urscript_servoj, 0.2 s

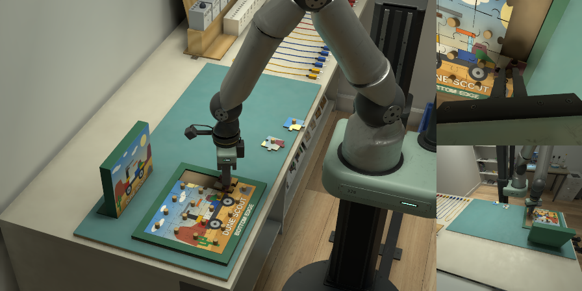R joints 49 27 -20 133 22 23 -19, 184 -337 50, 0 0 -100, -93 -37 0, 11. Torso joints 516. Camera 1342 67 1115, -74 -27 -62, -34 94 -1
servoj([0.8542, 0.4686, -0.3492, 2.3151, 0.3911, 0.4101, -0.3342])
rq_move(230)
set_torso([0.516])

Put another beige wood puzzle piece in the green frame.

servoj([0.8557, 0.4712, -0.3472, 2.3152, 0.3928, 0.4074, -0.3357])
rq_move(255)
